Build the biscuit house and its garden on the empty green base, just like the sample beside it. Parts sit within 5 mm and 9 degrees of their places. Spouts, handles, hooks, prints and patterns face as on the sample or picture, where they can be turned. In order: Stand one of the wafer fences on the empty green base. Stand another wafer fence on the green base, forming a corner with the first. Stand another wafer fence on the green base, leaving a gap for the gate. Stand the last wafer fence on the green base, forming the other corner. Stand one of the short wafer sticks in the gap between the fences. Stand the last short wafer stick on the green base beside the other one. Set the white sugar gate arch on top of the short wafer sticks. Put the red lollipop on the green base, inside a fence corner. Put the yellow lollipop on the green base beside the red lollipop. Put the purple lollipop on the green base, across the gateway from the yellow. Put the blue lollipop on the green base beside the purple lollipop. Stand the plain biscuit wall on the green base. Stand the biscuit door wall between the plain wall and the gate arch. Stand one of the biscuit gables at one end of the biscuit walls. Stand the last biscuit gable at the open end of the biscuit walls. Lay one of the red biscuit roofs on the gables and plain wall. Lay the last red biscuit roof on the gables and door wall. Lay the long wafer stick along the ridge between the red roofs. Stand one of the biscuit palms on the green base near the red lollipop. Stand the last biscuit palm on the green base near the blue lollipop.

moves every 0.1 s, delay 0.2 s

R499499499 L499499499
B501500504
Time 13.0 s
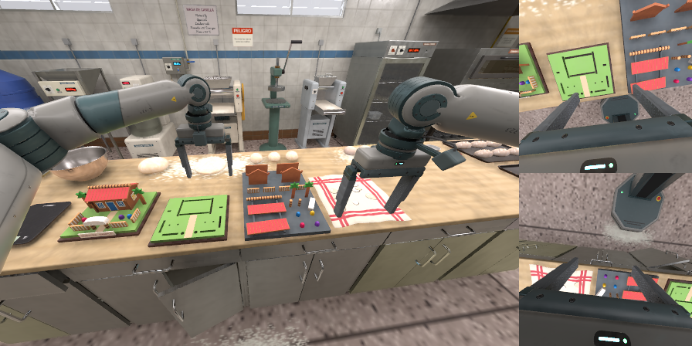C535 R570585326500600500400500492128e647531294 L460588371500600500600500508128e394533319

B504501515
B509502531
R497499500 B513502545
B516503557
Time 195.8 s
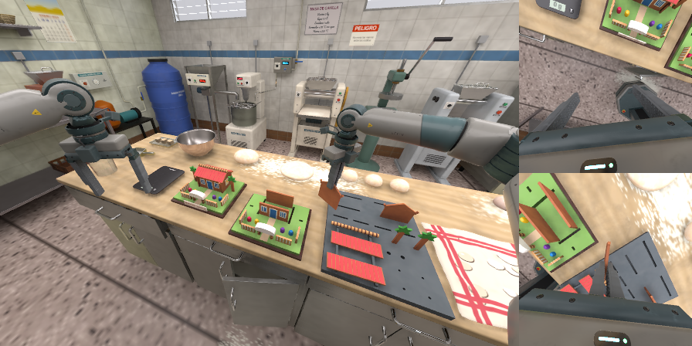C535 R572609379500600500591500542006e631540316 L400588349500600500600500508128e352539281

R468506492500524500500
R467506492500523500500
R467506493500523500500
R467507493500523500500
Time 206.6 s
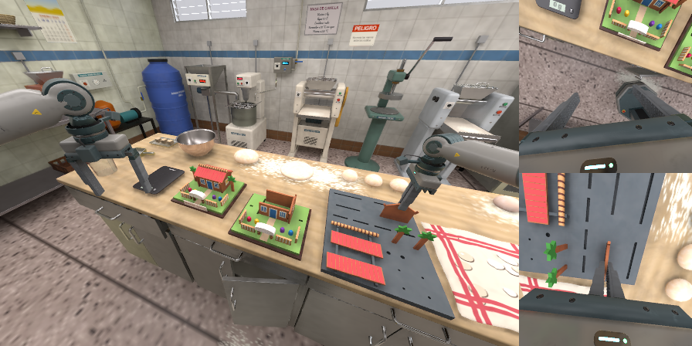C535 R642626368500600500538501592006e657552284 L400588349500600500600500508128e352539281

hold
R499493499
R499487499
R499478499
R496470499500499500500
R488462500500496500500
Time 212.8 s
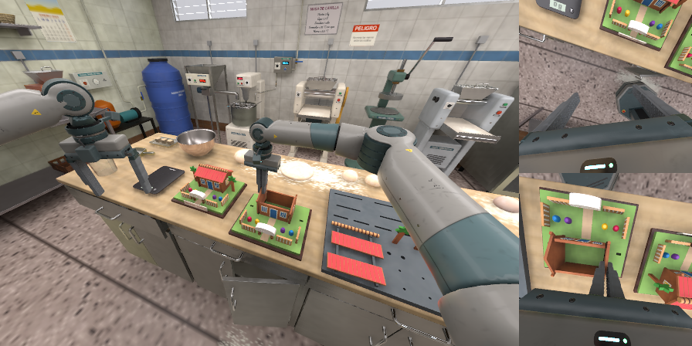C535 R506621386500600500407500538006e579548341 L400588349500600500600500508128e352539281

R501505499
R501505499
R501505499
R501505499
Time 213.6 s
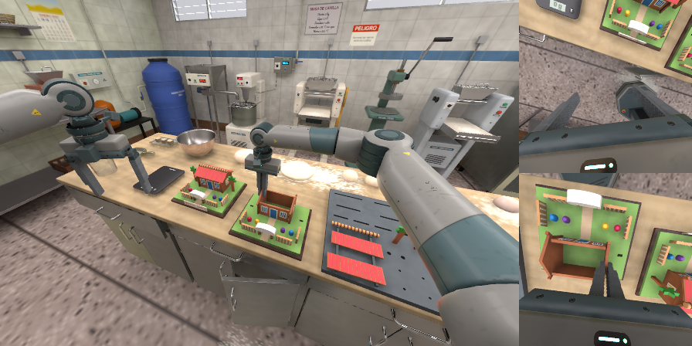C535 R506625386500600500407500538006e579551341 L400588349500600500600500508128e352539281

hold
hold
hold
R501499498
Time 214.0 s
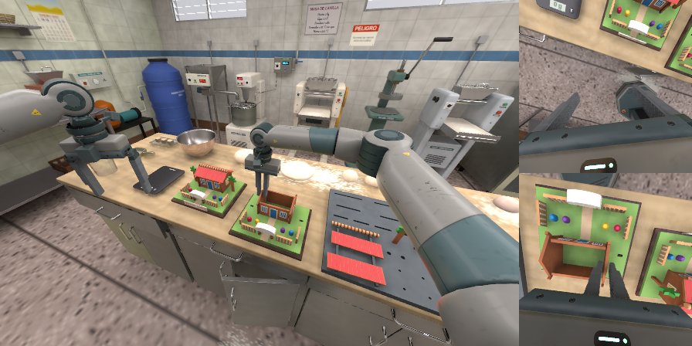C535 R506625386500600500407500538017e579551341 L400588349500600500600500508128e352539281

hold
hold
hold
hold
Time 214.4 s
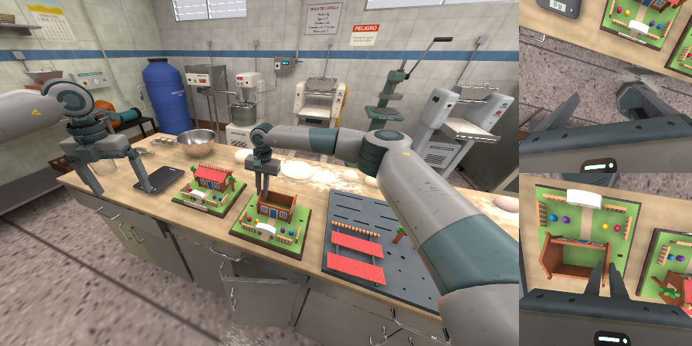C535 R506625386500600500407500538017e579551341 L400588349500600500600500508128e352539281

hold
hold
hold
hold
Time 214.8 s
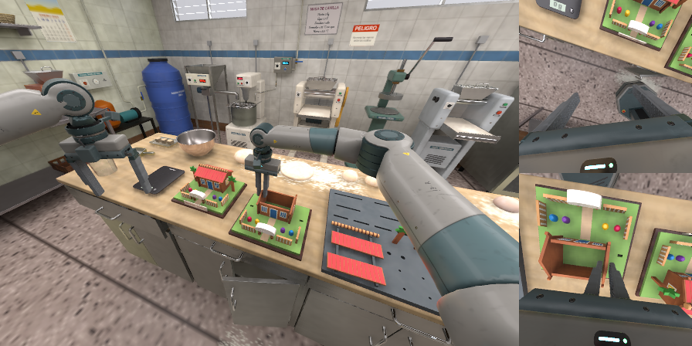C535 R506625386500600500407500538017e579551341 L400588349500600500600500508128e352539281

hold
hold
hold
R501492499
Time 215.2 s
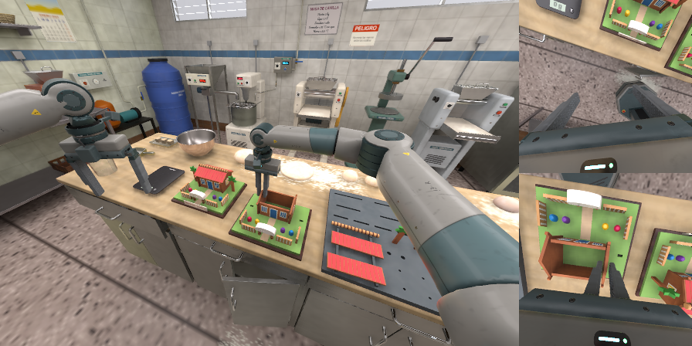C535 R506625386500600500407500538017e579551341 L400588349500600500600500508128e352539281

R501485499
R501474499
R503467498501501500500
R507457495500503500500
R513452492500506500500
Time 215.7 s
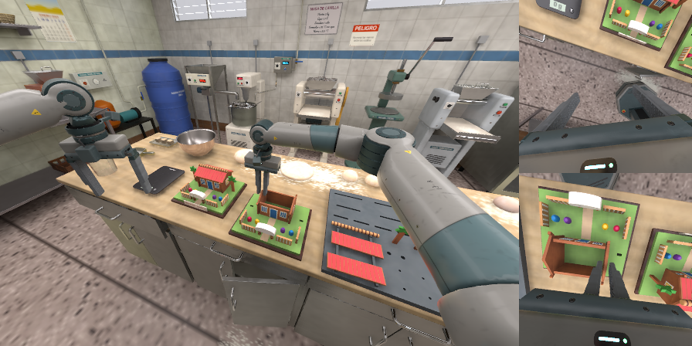C535 R506622386500600500407500538017e579549341 L400588349500600500600500508128e352539281

R522455487500511500500
R530464482500516500500
R538478477500520500500
R543490475499522500500e543490486
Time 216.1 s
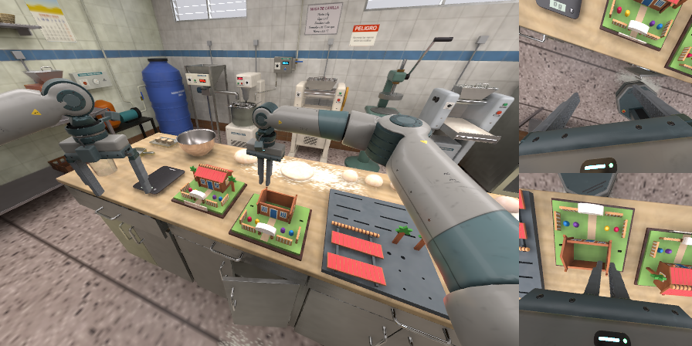C535 R508609385500600500409500542017e583541339 L401588349500600500600500508128e352539281

R546501473499524500500e545497485
R546508473499524500540e546501483
R546513473500525500540
R546515473500524500540
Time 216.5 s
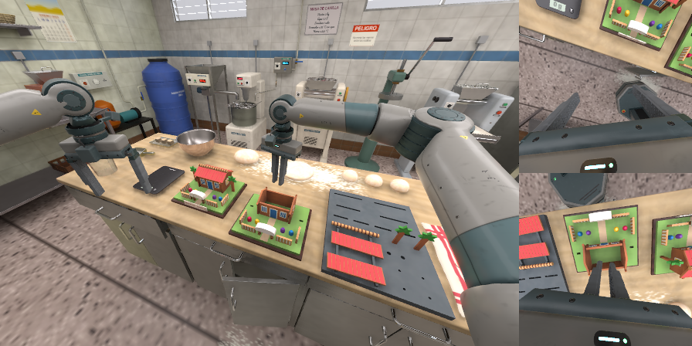C535 R522602376500600501423500564017e597536335 L400588349500600500600500508128e352539281

R546517473499525500513
R546518472499524500500
R546519472499524500500
R546519473499524500500
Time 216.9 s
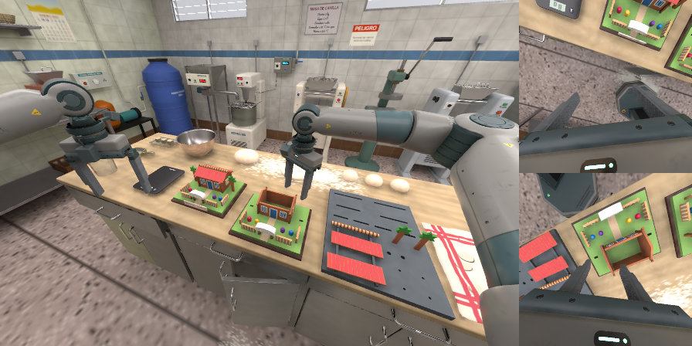C535 R538607368500600501445499584069e613538328 L400588349500600500600500508128e352539281

R546519473500525500500
R546518473500525500500e538509470
R545519472500524500500
R545519473499524500500
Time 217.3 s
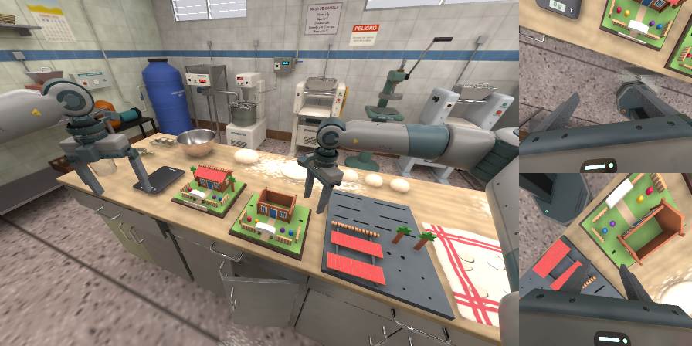C535 R553613359500600500471500596069e628542318 L400588349500600500600500508128e352539281

R545520472499524500500
R545521473499524500500
R545523473500524500500
R543525475500523500500
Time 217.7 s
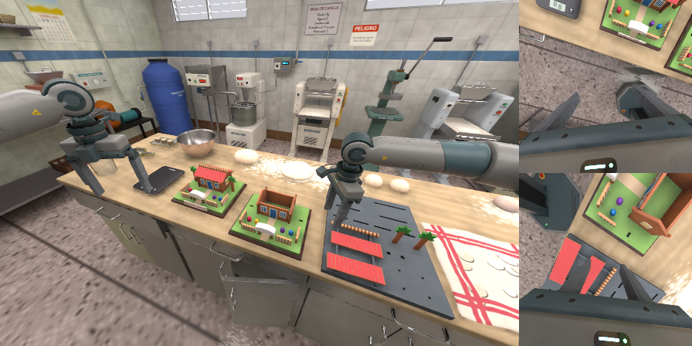C535 R566619351500600500496500600069e641546306 L400588349500600500600500508128e352539281

R538527477500521500500
R531526481500517500500
R520523487500511500500
R511518492500506499500
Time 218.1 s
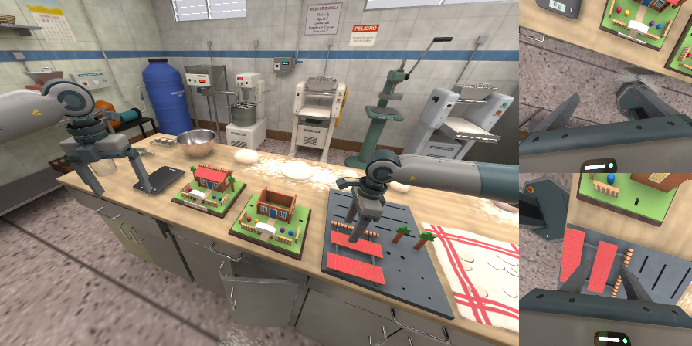C535 R583629341500600500527500596069e652552293 L400588349500600500600500508128e352539281

hold
R501504498
R500500499500500500500
hold
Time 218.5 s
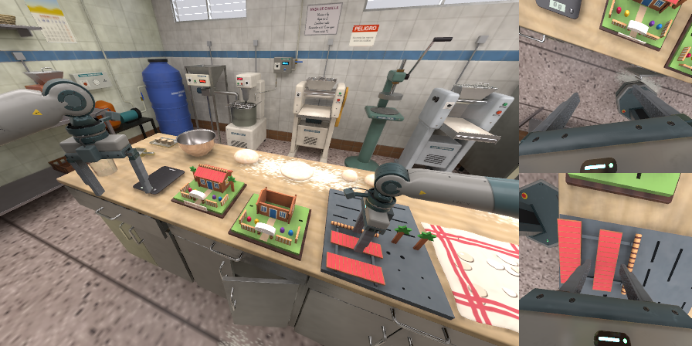C535 R588635338500600500537500593069e655555288 L400588349500600500600500508128e352539282

hold
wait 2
R499499500
hold
hold
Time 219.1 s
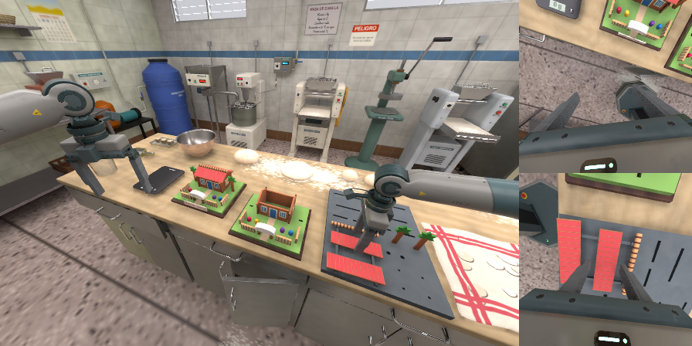C535 R588636338500600500537500593069e655555287 L400588349500600500600500508128e352539282

hold
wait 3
R500505499e498498503
R501511500
R501513500
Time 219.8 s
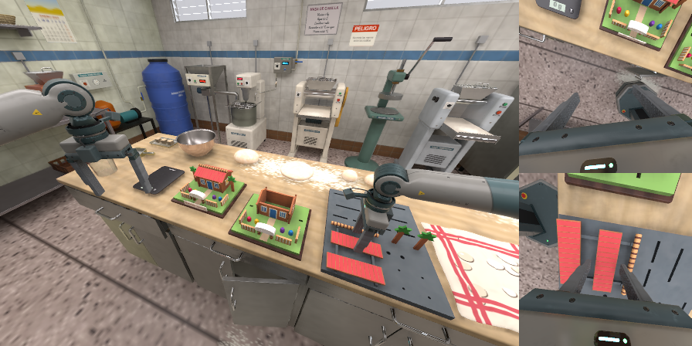C535 R588636338500600500537500593069e655555288 L400588349500600500600500508128e352539281

R501512500
R500507499
hold
hold
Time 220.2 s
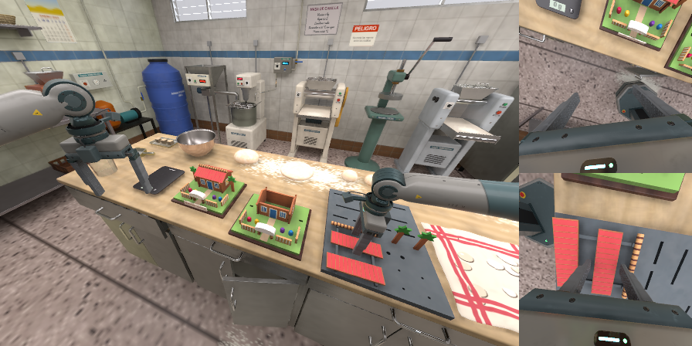C535 R588640338500600500537500593069e655556288 L400588349500600500600500508128e352539281

R500499499500500500478
hold
hold
hold
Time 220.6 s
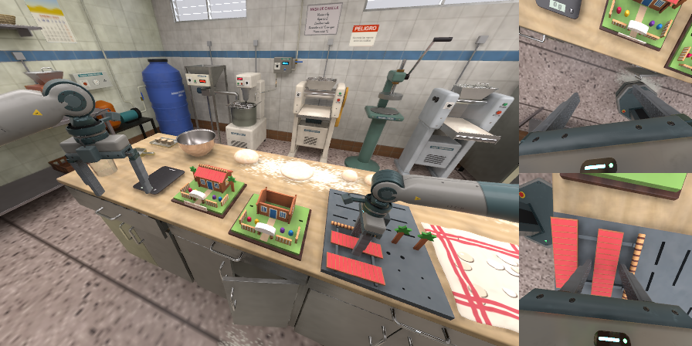C535 R588641338500600500537500593053e655556288 L400588349500600500600500508128e352539281

R500499499500500500494
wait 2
R500493499
R499485500
R495471503499500500500
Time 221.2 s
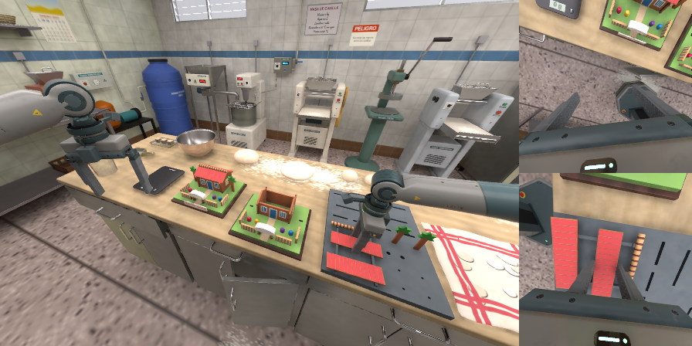C535 R588641338500600500537500593051e655556288 L400588349500600500600500508128e352539281

R490460507498500501500
R481453515496500502500
R472452522494500503500
R462457529492500503500e467479545
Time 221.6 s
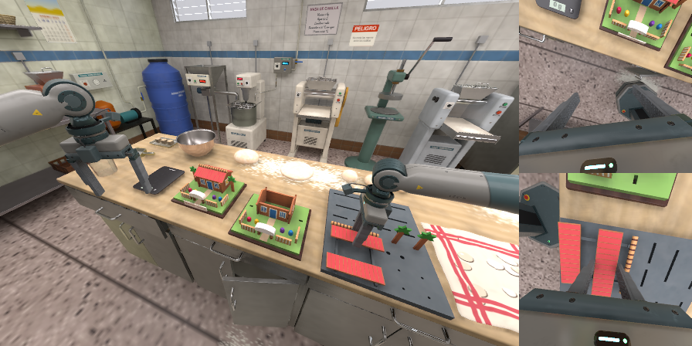C535 R586631340499600499537502593051e654554289 L400588349500600500600500508128e352539282

R457463533491500503500e458478551
R453470536490500504500
R451475538490501504500
R450480539489501505500
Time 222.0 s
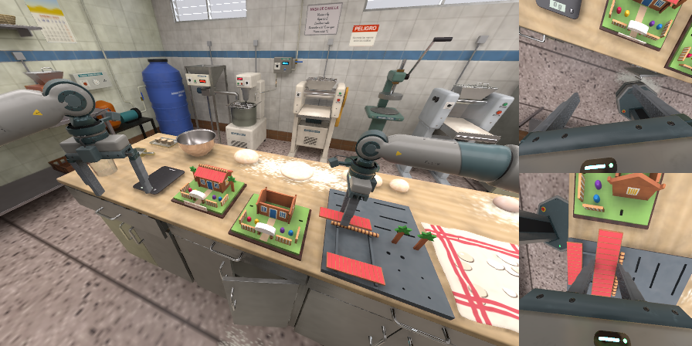C535 R574617350496599489537512592051e645547302 L400588349500600500600500508128e352539281

R449484539490500505500
R448489539490500505500
R448492539490500504500
R447496539489501504500
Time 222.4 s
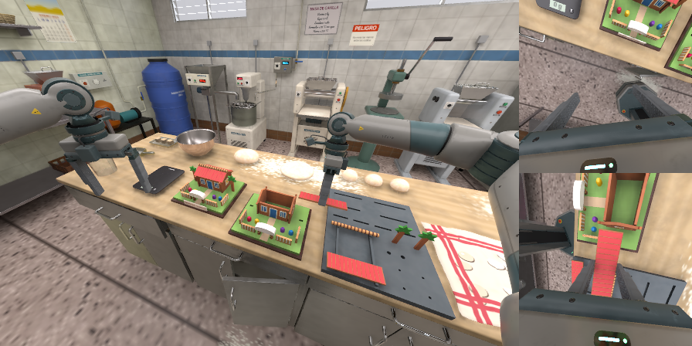C535 R557610364490596475536526589051e628543319 L400588349500600500600500508128e352539281

R447500538489501504500
R449506536490500505500
R452511533491500504500
R460516525493500504500
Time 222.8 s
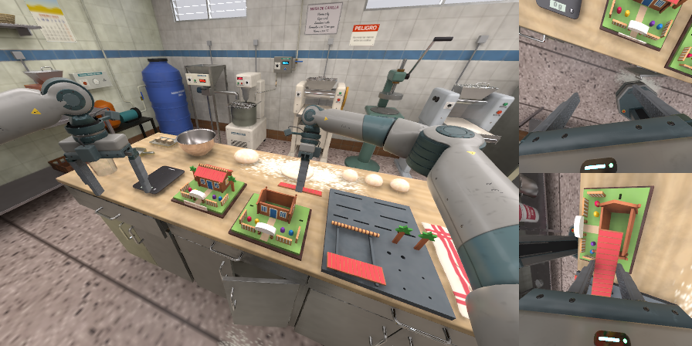C535 R539609377485591462535540584051e605545333 L400588349500600500600500508128e352539281

R468521516495500502500
R481520507497500502500
R491517501
R498510499
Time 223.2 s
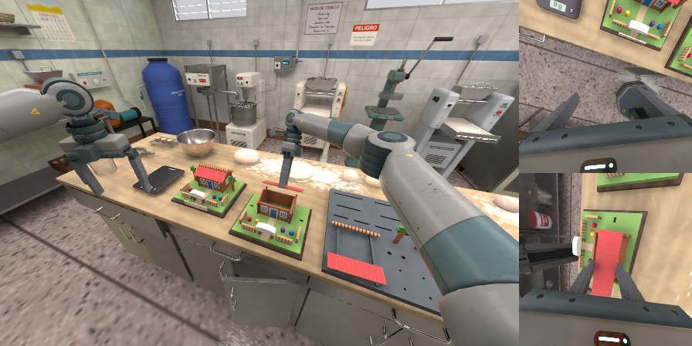C535 R526615386481587454533549580051e581552341 L400588349500600500600500508128e352539281

R501505498
hold
hold
hold
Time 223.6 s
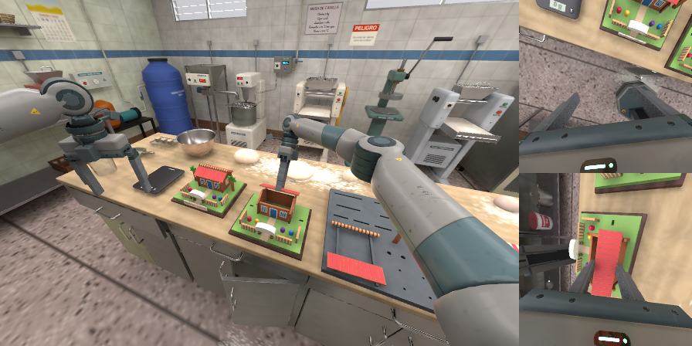C535 R524619386481586454533550580051e576555342 L400588349500600500600500508128e352539281

hold
hold
R503499498
hold
hold
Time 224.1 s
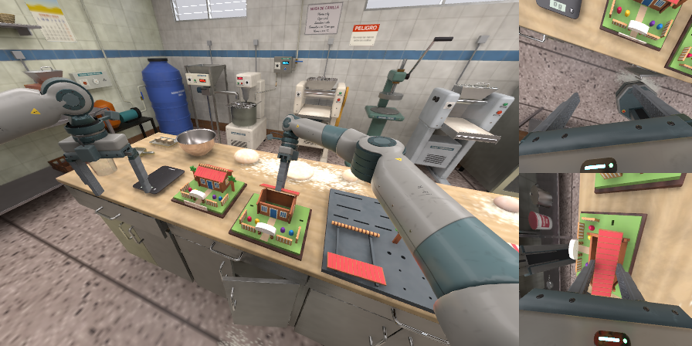C535 R524619386481586454533550580051e577555342 L400588349500600500600500508128e352539281

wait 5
R501500498
R501502497
R501505497
R501506497
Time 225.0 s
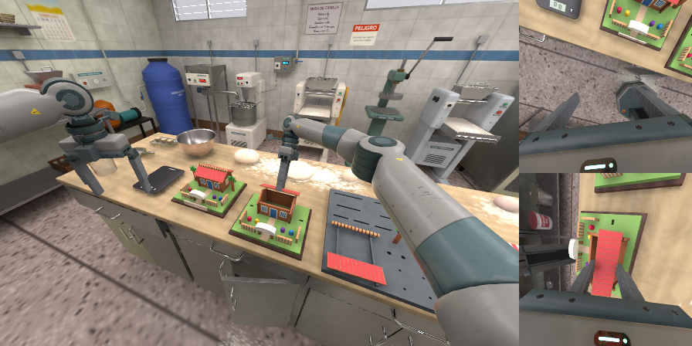C535 R524619386481586454533550580051e577555341 L400588349500600500600500508128e352539281

R501506497
R501506496
R501505496
hold
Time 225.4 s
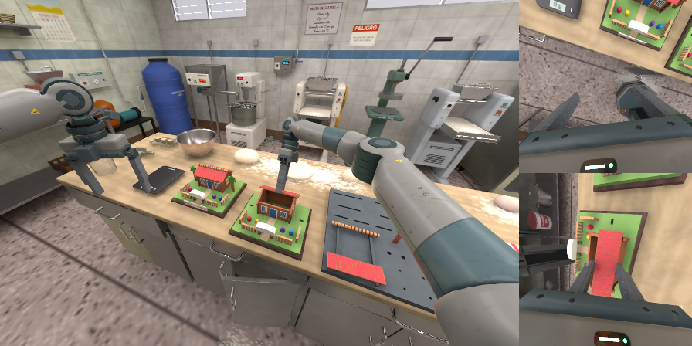C535 R524621386481587454533550580051e578556341 L400588349500600500600500508128e352539281

hold
R501500498500500500510
R500500498500500500509
hold
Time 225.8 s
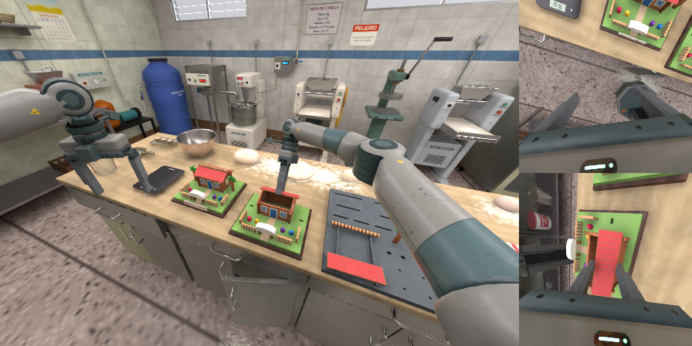C535 R524622385481587454533550580051e578557341 L400588349500600500600500508128e352539281

hold
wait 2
R503494501
R505487504
R509477506501500500500
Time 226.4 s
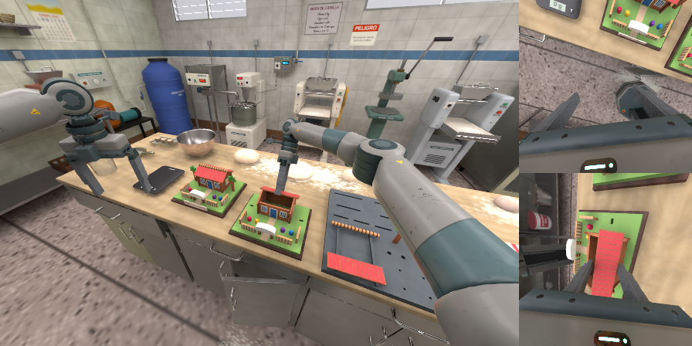C535 R524622385481587454533550580060e578557341 L400588349500600500600500508128e352539281

R514471504502500499500
R523470496504500498500e522476495
R530474485506500498500e543476491
R536482472508499497500e562480483
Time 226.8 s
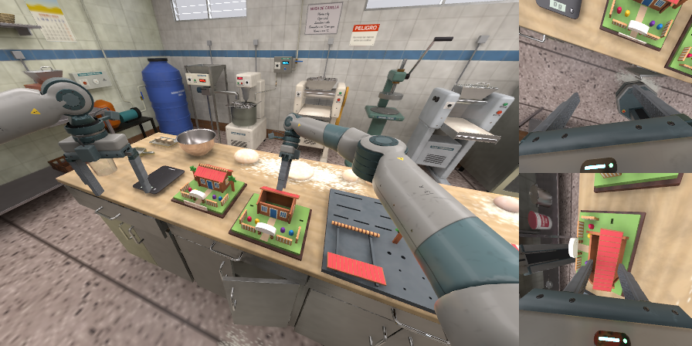C535 R526616387481587454533549581060e578554341 L400588349500600500600500508128e352539281

R539490461509499497510e571487477
R540498453509499497500e572490472
R539504449509499497500
R539509446510499497500
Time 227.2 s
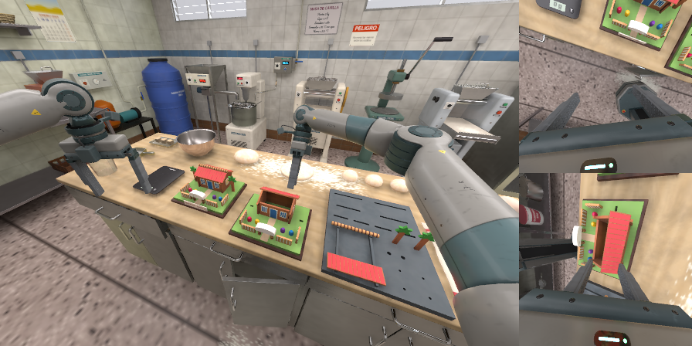C535 R537610380485591462534541585070e597546336 L400588349500600500600500508128e352539281

R538512445510499497500
R537514445509499497500
R535516445509498497500
R534519445508498496500
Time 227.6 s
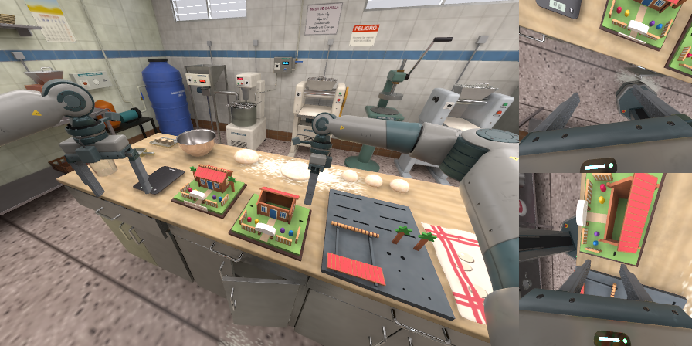C535 R548612365488595472534530589070e621545324 L400588349500600500600500508128e352539281

R534520445509499496500e543506460
R533522446508499496500e540509460
R532523446508499497500e538510458
R530525448508499497500e534512459
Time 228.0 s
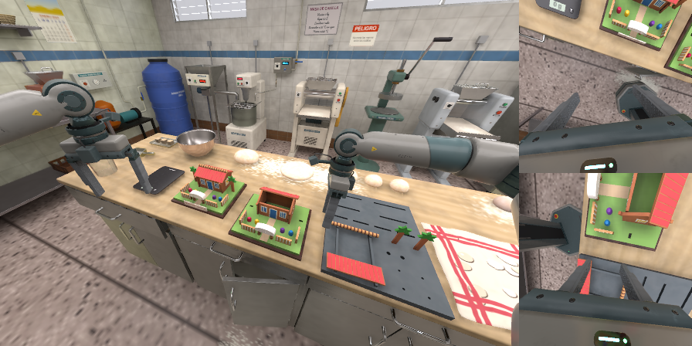C535 R560618347493598483534518592070e638546310 L400588349500600500600500508128e352539281

R529526450507499497500
R525525457506499497500
R520523464505499498500
R513520475504499498500
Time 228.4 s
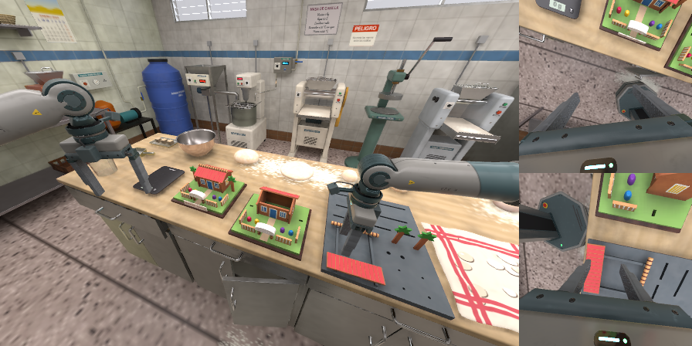C535 R572627328498600495533506594070e650550296 L400588349500600500600500508128e352539281

R508516484
R504510492
hold
hold
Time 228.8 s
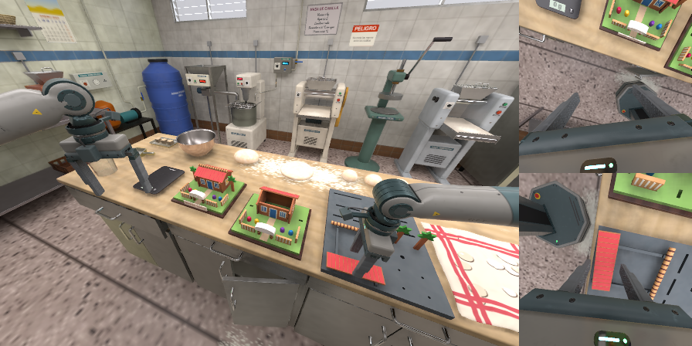C535 R577634319500600500532500595070e655554288 L400588349500600500600500508128e352539282

hold
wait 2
R499499500
hold
R498500500
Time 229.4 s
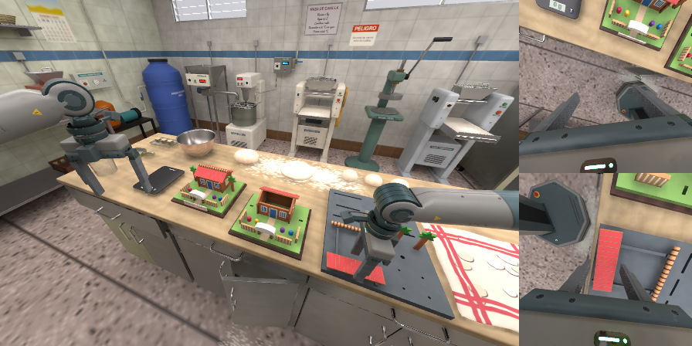C535 R578636317500600500532500595070e656555287 L400588349500600500600500508128e352539282

hold
hold
R500499499
hold
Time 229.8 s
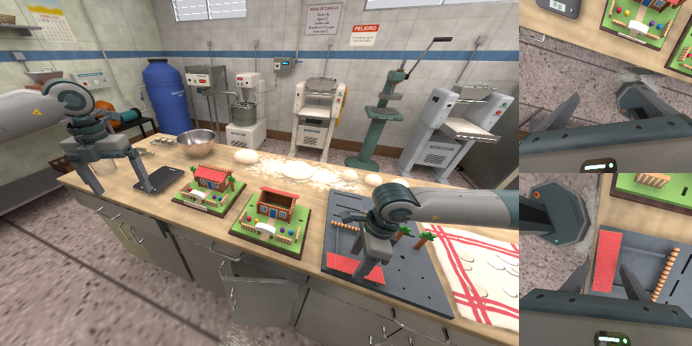C535 R577636318500600500532500595070e655555288 L400588349500600500600500508128e352539282

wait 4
R501505499
R501510499
R501513499
R501511499
R501507499
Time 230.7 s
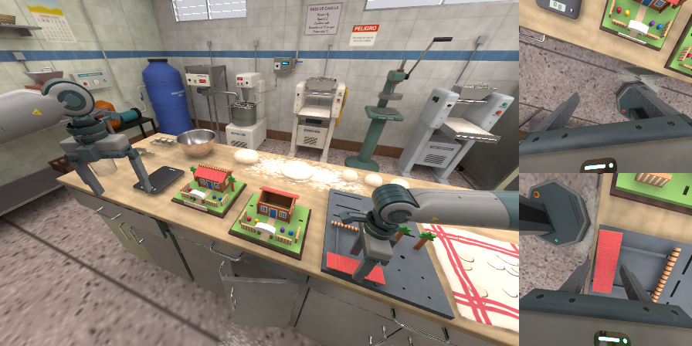C535 R577637318500600500532500595070e655555288 L400588349500600500600500508128e352539282

hold
hold
R500499499500500500477
hold
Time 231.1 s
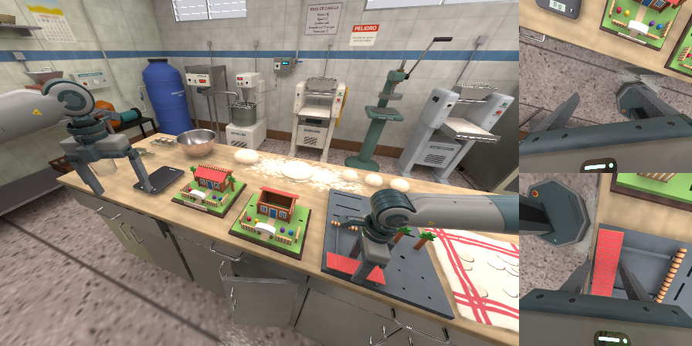C535 R578640318500600500532500595070e655557288 L400588349500600500600500508128e352539282

hold
hold
hold
R500499499500500500494
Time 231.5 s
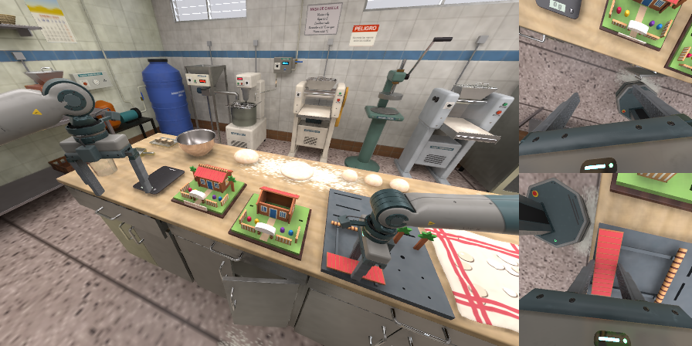C535 R578641318500600500532500595052e655557288 L400588349500600500600500508128e352539282

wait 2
R499494500
R497487501501501500500
R489479508503501499500
R479473516505501498500e482486528
R467470527508501497500e470479544
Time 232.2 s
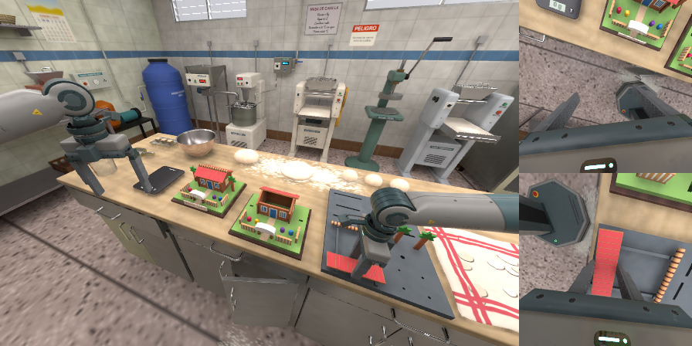C535 R577639318500600500532500595051e655556288 L400588349500600500600500508128e352539282

R458468534510501496500e461478553
R453470539511501496500e451479557
R450472540511501496500e446481556
R450474541512501496500e443480552
